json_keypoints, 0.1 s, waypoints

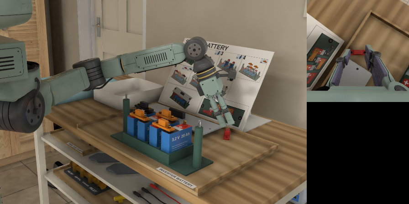R 823 -203 71, 24 -39 -89, -85 -52 0, 40. Base. Camera -85 -820 471, 65 69 -31, 73 -68 2
{"arm": {"points": [794.5, -156.6, 177.4, 848.6, -187.3, 70.5, 797.4, -218.8, 70.6]}, "base": [0.0, 0.0, 0.000]}

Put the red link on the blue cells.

{"arm": {"points": [793.9, -157.0, 167.5, 848.4, -186.8, 60.5, 797.7, -219.3, 60.7]}, "base": [-0.1, 0.1, 0.000]}
